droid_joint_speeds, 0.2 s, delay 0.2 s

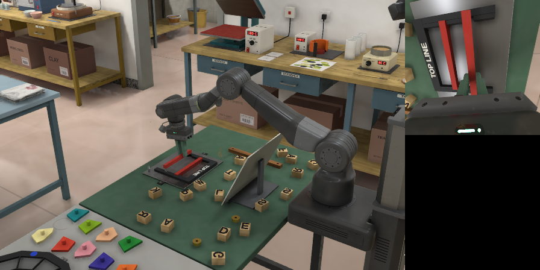R joints -4 73 37 2 80 -86, 744 -8 48, -18 2 -98, 98 0 -18, 15. Torso joints 533. Base. Camera -433 1418 1024, 54 -72 -43, -81 -59 -2

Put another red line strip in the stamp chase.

[0.01, 0.03, 0.02, 0.04, -0.07, 0.02, 0.94, 0.000, 0.000, 0.000, 0.00]
